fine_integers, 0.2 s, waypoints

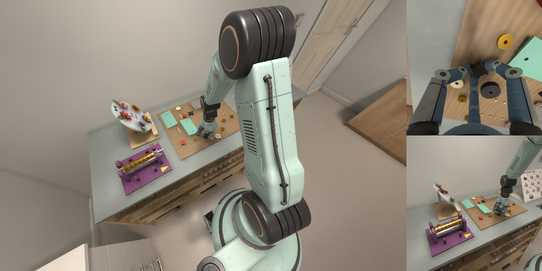R 420 -63 37, 1 0 -100, 99 -10 1, 23, tips 0 -14 147, 26 15 148, -12 6 147. Base. Camera 33 176 691, 50 -27 -82, -47 -88 0
42037,-6266,3703,23278,21030,98,2259,0,-1394,14660,2608,1509,14816,-1222,645,14689,0,0,0

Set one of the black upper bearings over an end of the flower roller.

42074,-6263,5810,23275,21025,85,2091,0,-1435,14653,2314,1313,14717,-1151,710,14638,-2,5,0
